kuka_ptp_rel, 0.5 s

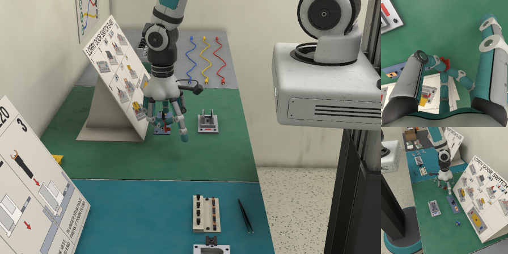R joints 17 36 126 -3 19 -39, 444 -124 875, -1 -2 -100, 91 42 -2, 4, tips 0 -9 132, 93 -31 143, 7 9 133, -6 8 133, -94 -31 143. Torso joints 766. Camera 233 1071 1442, 10 -90 -43, -99 -12 1

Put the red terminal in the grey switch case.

PTP_REL {A1 12.46, A2 -2.20, A3 3.79, A4 5.52, A5 0.69, A6 -56.03}
GRIP(0.0)
